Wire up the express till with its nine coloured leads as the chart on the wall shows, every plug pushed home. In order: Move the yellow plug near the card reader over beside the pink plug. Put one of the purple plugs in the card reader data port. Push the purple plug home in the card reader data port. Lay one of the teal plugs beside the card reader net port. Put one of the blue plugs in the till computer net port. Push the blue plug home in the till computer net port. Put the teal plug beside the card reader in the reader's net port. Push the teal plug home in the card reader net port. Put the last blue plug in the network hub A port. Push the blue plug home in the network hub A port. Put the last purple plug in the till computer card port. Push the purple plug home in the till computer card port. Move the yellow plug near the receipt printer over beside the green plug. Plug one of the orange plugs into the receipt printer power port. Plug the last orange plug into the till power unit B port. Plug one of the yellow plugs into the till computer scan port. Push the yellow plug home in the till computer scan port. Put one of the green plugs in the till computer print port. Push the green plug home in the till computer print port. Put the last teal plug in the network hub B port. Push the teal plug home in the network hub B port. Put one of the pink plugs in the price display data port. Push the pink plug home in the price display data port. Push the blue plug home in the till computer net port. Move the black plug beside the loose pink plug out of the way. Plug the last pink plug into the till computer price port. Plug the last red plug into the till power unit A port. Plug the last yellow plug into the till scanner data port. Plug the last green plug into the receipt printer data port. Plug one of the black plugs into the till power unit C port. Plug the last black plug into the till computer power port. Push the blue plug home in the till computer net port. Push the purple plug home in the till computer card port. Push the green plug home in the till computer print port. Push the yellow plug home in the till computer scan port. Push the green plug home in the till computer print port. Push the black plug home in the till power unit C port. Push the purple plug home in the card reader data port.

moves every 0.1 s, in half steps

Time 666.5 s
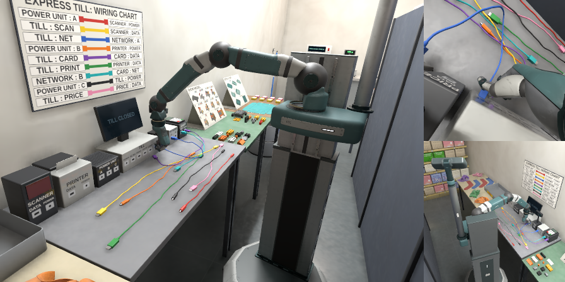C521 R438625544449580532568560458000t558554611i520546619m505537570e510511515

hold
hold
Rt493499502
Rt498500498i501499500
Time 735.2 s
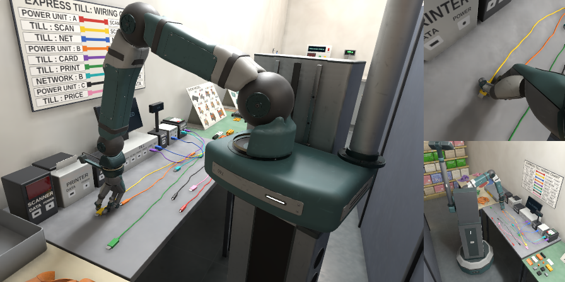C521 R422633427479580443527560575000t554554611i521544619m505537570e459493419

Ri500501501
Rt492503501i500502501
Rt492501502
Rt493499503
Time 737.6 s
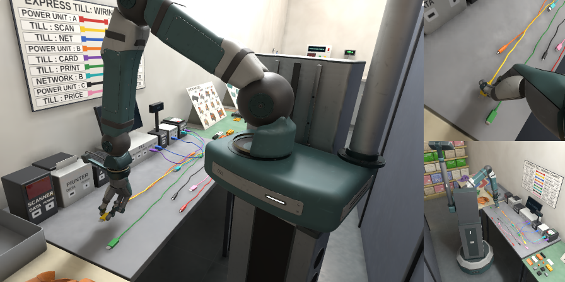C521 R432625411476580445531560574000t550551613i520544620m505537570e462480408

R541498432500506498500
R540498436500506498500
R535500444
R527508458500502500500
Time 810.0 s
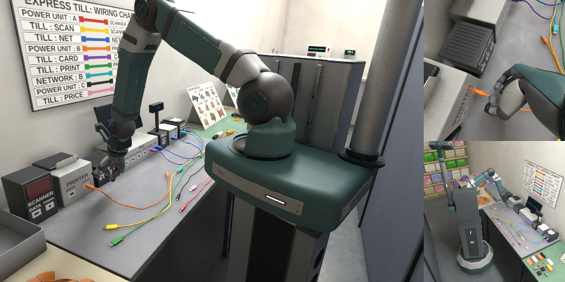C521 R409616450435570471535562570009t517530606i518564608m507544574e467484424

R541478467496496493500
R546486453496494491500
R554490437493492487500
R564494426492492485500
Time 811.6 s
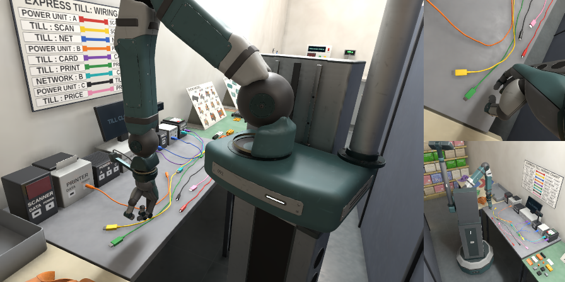C521 R453619401468580449542560568009t517530606i518564608m507544574e467472404

hold
R500500500
Rt513507509i504488503m499493496
Rt513518506
Rt513522502i503487502
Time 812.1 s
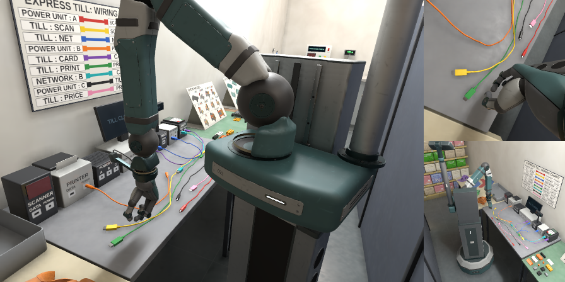C521 R453619401468580449542560568000t528540613i521554611m506538571e467472404

Rt510522497i499487500
Rt508514499i498487500
Rt507509500i499487499
Rt506502502i500494502
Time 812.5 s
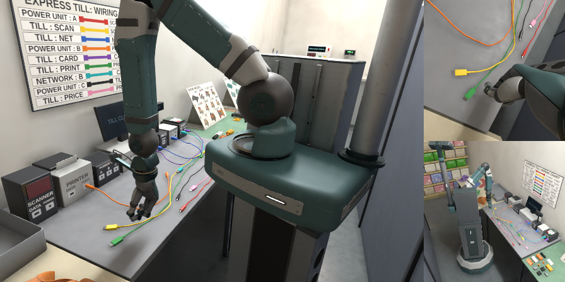C521 R453619401468580449542560568000t538556613i520541612m506537570e467472404

Rt506499502i501499504
Rt505497502i500503505
Rt505497502i500505506
Rt505498501i500504504
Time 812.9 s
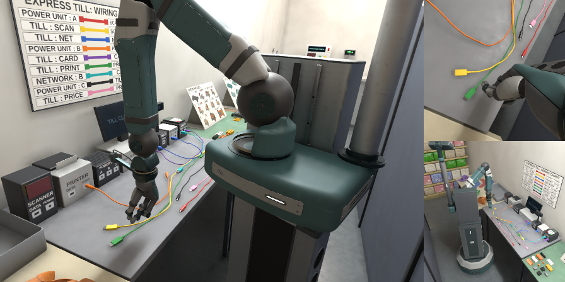C521 R453619401468580449542560568000t544553615i520544619m506537570e467472404

Rt505499500
Rt505500499
Rt498500501
Rt505500499
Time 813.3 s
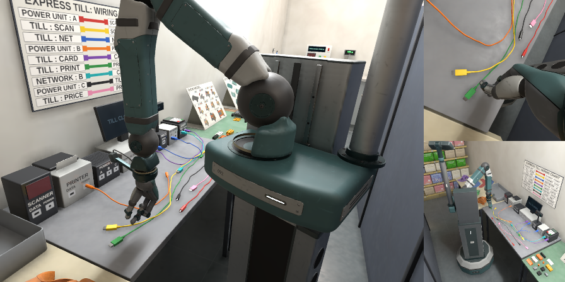C521 R453619401468580449542560568000t548553615i520545620m506537570e467472404

Rt505500498
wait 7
Rt499502500
Rt500502499
hold
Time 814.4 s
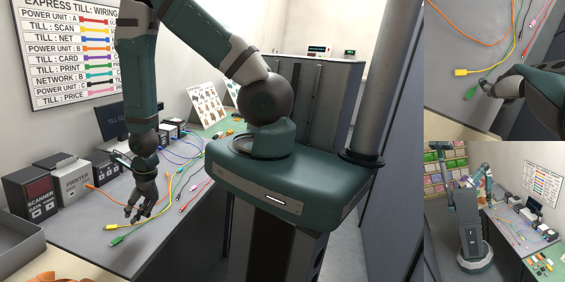C521 R453619401468580449542560568000t553554612i520545620m506537570e467472404

hold
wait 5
R489512490500504500500
R479526481500508500500
R472534472500510500500
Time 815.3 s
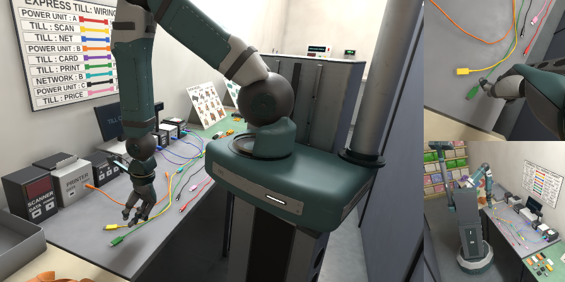C521 R451622399467580450544560566000t554555612i520545620m506537570e464475402

R472536472500510500500
R478536477500508500500
R484534485500506500500
R492530494
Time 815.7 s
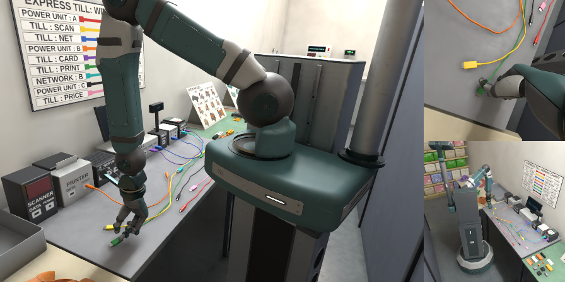C521 R446630394464580452549560564000t554555612i520545620m506537570e458482398

R497522497
R500512500
R500504500
Rt499499500
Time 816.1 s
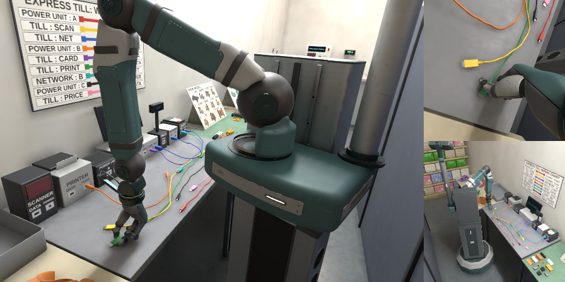C521 R445633394464580452549560563000t554555612i520545620m506537570e456485398

Rt499500498
Rt500497501
R499502502t500495502
R497502503t500496501i500499499
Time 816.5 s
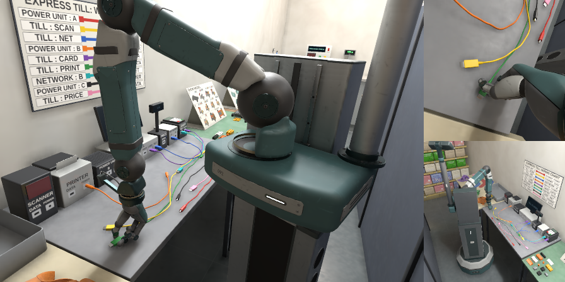C521 R445633394464580452549560563000t554551612i520545620m506537570e456486398

Rt500499500
Rt500502499
Rt499505498
R500500500t499505498
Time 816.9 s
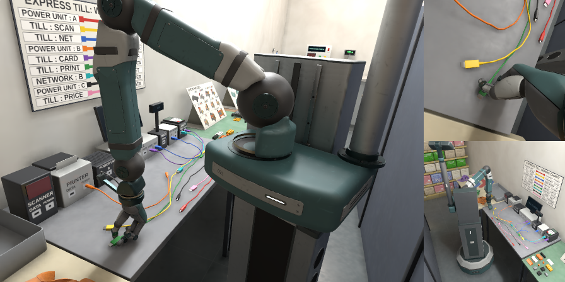C521 R445633394464580452549560563000t554552612i520544619m506537570e456486398

Rt499506498i500501501
Rt491505501
Rt492505501i501501501
Rt492503501
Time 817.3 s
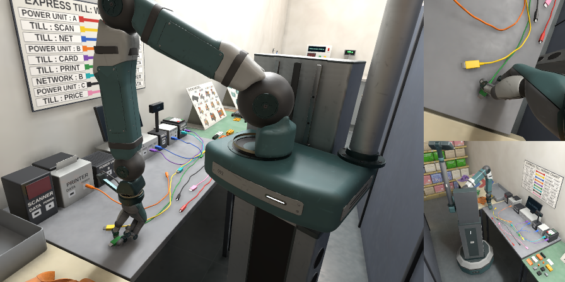C521 R445633394463580452548560564000t551554612i520546620m506537570e456486398

Rt495501501
Rt496498502
Rt497496503
Rt497495503i500499499
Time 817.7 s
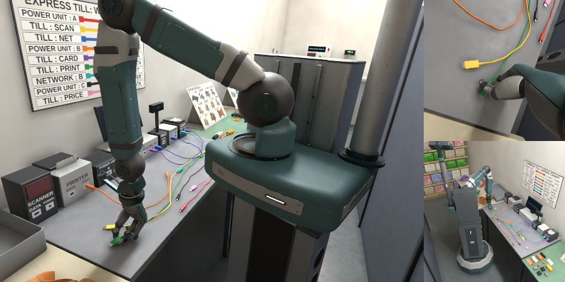C521 R445633394463580452548560563000t551552613i521545620m506537570e456486398

Rt497495503
Ri499499499
Rt496498502
hold
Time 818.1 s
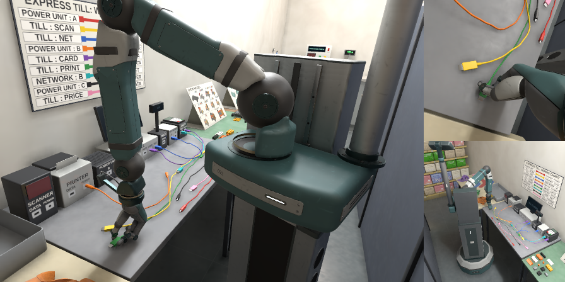C521 R445633394463580452549560563000t551548615i520544619m506537570e456486398

hold
hold
R500498500
R500488500
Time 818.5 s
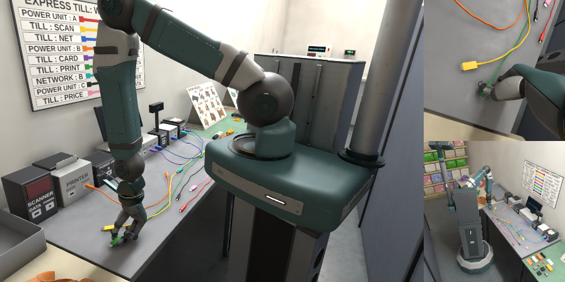C521 R445633394464580452549560563000t550548615i520544619m506537570e456486398

R500476498
R500474492
R498478484500502500500
R492486467
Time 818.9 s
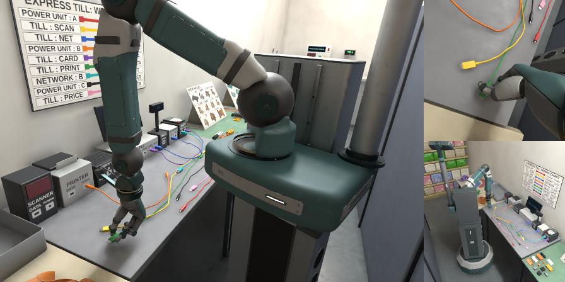C521 R445628392463580452549560563000t550548615i520544619m506537570e458481396

R487492450500502500500
R482496436500506500500
R477496432500510500500
R476496438500516500500
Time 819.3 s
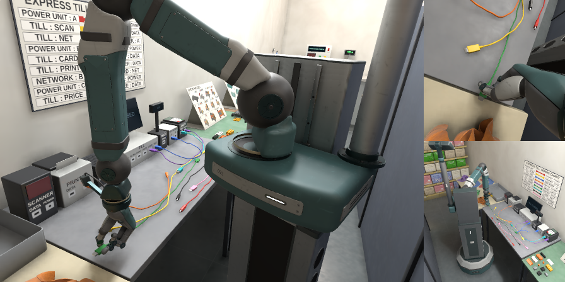C521 R440627378461580455553560560000t550548615i520544619m506537570e458480384

R478496452500522500500
R483496480500532500500
R487496505500542500500
R485498531500554500500
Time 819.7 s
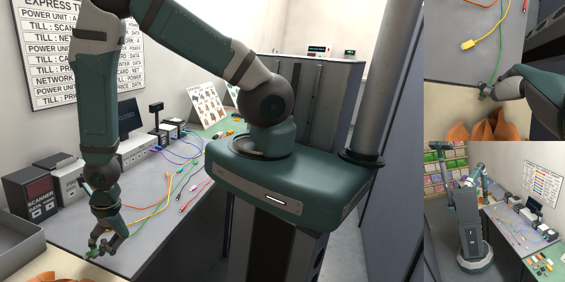C521 R436626376450580467567560544000t550548615i520544619m506537570e459480378

R484500545500560500500
R486504551500554500500
R487510547500544500500
R491518531500528500500
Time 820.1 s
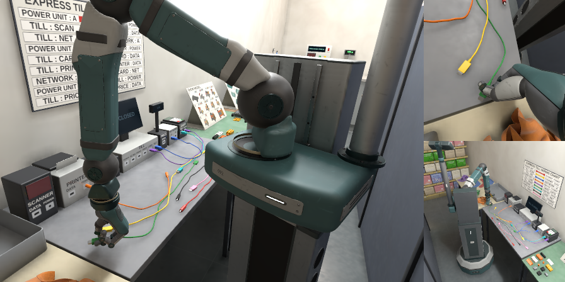C521 R433628387441580487578560517000t550548615i520544619m506537570e458481384

R496526516500514500500
R498526507500506502500
R500524502
R500514500
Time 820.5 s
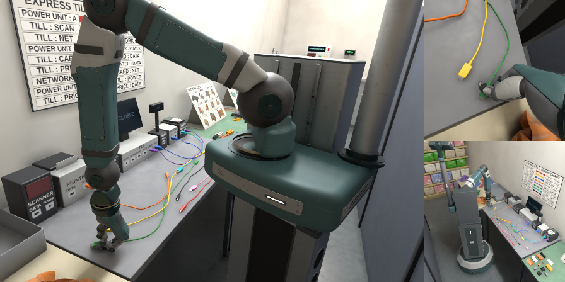C521 R432633388441580490579560513000t550548615i520544619m506537570e455486386

hold
hold
Rt499508497i500502501
Rt499510496i501503502
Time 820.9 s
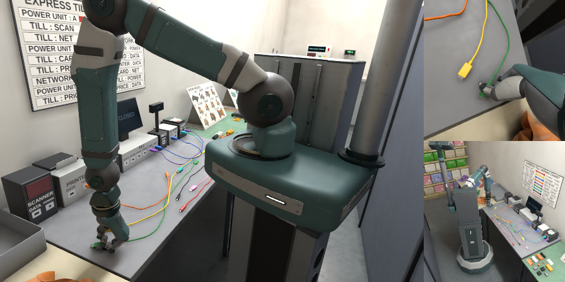C521 R432633388440580490579560514000t550550614i520545619m506537570e454487386

Rt499511496i501503502
Rt499510497i501502502
Rt499507498
Rt499502499i500499499
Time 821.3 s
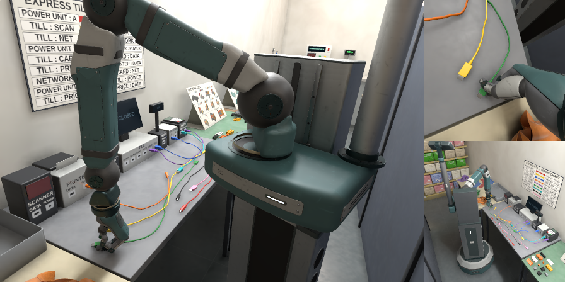C521 R432633388440580490578561514000t552555613i521547621m506537570e454486386

Rt500496502i500498499
hold
hold
Rt500498501
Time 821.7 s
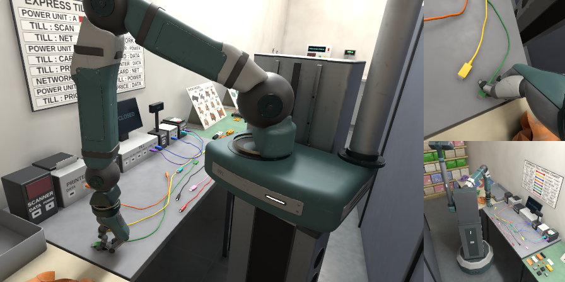C521 R432633388440580490579560514000t553551614i521545620m506537570e454487386

Rt500495501i499501499
Ri500502500
Rt501495501
R500498500t501503498i500501500
